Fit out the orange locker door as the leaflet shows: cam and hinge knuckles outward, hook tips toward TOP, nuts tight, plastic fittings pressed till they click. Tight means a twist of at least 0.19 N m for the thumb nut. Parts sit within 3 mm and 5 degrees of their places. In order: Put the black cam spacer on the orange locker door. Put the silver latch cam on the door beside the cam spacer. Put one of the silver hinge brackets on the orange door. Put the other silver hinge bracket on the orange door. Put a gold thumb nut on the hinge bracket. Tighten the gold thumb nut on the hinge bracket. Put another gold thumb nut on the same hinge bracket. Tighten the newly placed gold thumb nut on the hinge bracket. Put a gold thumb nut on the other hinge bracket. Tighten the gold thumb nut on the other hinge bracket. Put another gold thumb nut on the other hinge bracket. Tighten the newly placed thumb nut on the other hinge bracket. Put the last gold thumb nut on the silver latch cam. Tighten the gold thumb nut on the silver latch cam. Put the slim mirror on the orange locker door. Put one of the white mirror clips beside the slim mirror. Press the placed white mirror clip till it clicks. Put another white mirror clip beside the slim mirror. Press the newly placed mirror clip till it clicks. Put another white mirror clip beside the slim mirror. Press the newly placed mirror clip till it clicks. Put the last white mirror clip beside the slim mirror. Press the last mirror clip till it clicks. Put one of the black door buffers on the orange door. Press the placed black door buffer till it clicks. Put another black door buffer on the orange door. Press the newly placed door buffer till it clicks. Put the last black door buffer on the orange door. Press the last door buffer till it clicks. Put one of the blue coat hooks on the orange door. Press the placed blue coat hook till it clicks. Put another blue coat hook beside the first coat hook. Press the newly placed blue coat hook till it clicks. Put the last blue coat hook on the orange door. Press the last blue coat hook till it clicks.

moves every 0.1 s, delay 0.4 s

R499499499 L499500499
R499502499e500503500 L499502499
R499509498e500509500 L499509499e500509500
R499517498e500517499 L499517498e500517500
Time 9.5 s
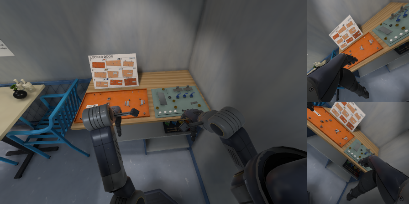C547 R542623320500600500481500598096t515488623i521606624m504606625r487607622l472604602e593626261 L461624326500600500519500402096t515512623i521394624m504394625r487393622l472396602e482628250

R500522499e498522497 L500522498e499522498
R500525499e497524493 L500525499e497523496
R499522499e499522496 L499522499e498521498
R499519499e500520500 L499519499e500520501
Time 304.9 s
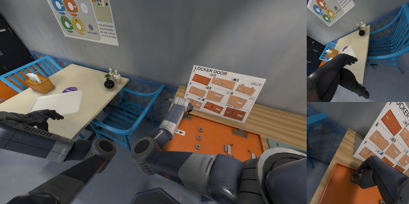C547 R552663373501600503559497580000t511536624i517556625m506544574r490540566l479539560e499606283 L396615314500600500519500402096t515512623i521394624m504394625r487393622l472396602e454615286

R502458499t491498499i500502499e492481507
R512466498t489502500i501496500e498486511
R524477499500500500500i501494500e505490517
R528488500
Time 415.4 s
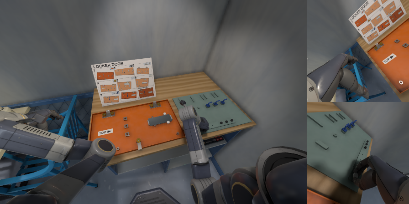C547 R569663341500600500597500525010t515533623i524560625m506558625r490540559l479541553e551639260 L396615313499600500519500402096t515512623i521394624m504394625r487393622l472396602e453614286

R488483504
R475479508t501510497r499501499l500500499
R460477514
R448479519
R440486523
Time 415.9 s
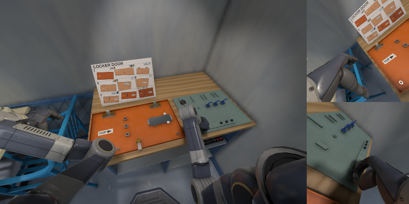C547 R568661341500600500597500525010t515534623i524560625m506558625r490541557l478542552e550639261 L396615313499600500519500402096t515512623i521394624m504394625r487393622l472396602e453614285

R435494524
R435498523
R438500522
R444504521
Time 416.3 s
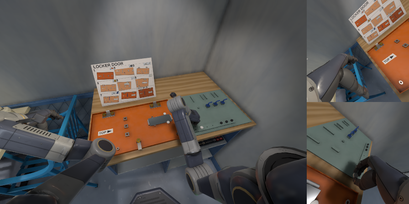C547 R548651349500600500597500525010t515534623i524560625m506558625r490542556l478542551e544634277 L396615313499600500519500402096t515512623i521394624m504394625r487393622l472396602e453614286

R450507518501499501500
R459508515
R467510512
R479513508m500495497r500501500
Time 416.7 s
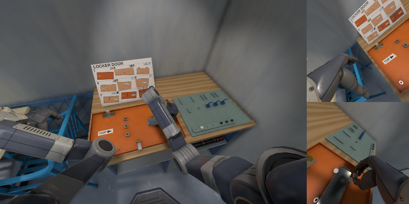C547 R520651359501600499597499525010t515534623i524560625m506558625r490542556l478542551e530624290 L396615313499600500519500402096t515512623i521394624m504394625r487393622l472396602e453614285

R489515503
R497513501
R500508500t500508498i499495499m500496499
R502504499t500506499i499496499m500497499
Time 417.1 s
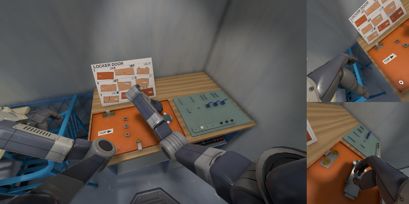C547 R502655366501600500597499526010t515534623i524560625m506558625r490542556l478542551e521615296 L396615313499600500519500402096t515512623i521394624m504394625r487393622l472396602e453614285

hold
hold
Rt501507498
hold
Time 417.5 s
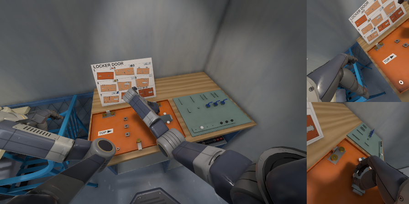C547 R500660367500600500597500526011t514533624i524560625m506558624r490543556l478542551e520615296 L396615313499600500519500402096t515512623i521394624m504394625r487393622l472396602e453614285

hold
hold
R501498499
hold
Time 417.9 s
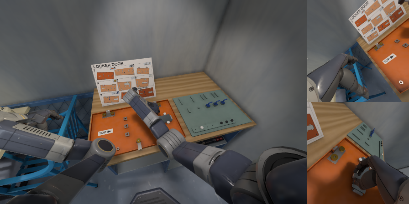C547 R501661366500600500597500526011t514533624i524559625m506557624r490543556l478542551e520615296 L396615313499600500519500402096t515512623i521394624m504394625r487393622l472396602e453614285

hold
hold
hold
hold
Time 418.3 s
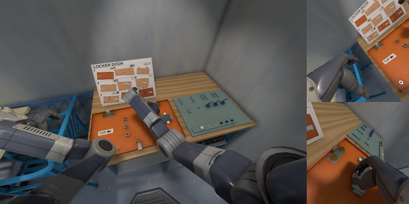C547 R501660366500600500597500526011t514533624i524559625m506557624r490543556l478542551e520615296 L396615313499600500519500402096t515512623i521394624m504394625r487393622l472396602e453614285

hold
R501500498
R500502498
R500503499
R501504499
R501504499
R501503499
hold
Rt501509498
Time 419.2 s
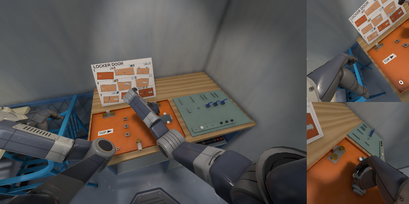C547 R500661366500600500597500526011t514533624i524559625m506557624r490543556l478542551e520615295 L396615313499600500519500402096t515512623i521394624m504394625r487393622l472396602e453614285

Rt501511497i499495499m499496498
hold
Ri499495498
R502499498
